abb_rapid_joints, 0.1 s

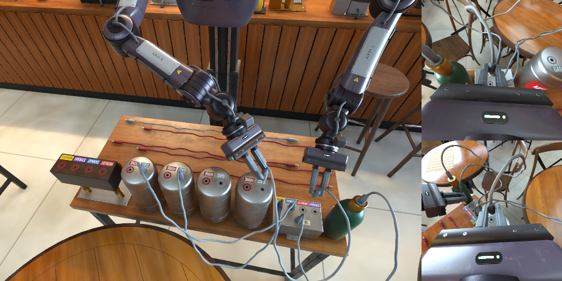R joints 67 4 -90 68 -21 -21 79, 614 215 304, 52 63 -58, 77 -64 0, 15. L joints 69 70 -117 91 13 -14 91, 593 384 211, 81 -11 -57, -13 -99 1, 15. Torso joints 913. Base. Camera 966 160 859, -61 -14 -78, -19 98 -3
T_ROB_R: MoveAbsJ [67.4,4.4,-89.8,68.0,-20.7,-20.5,79.4], vmax, fine, tool0;
T_ROB_R: g_MoveTo 15.5;
T_ROB_L: MoveAbsJ [69.4,69.8,-117.2,90.5,12.5,-13.6,90.7], vmax, fine, tool0;
T_ROB_L: g_MoveTo 15.5;
Set_torso [913.4];
Set_base [0.0,0.0,0.0];

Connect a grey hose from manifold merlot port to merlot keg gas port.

T_ROB_R: MoveAbsJ [66.0,2.8,-90.8,65.6,-18.6,-20.1,78.1], vmax, fine, tool0;
T_ROB_R: g_MoveTo 0.0;
T_ROB_L: MoveAbsJ [62.8,63.9,-117.4,82.8,18.5,-12.7,91.8], vmax, fine, tool0;
T_ROB_L: g_MoveTo 0.0;
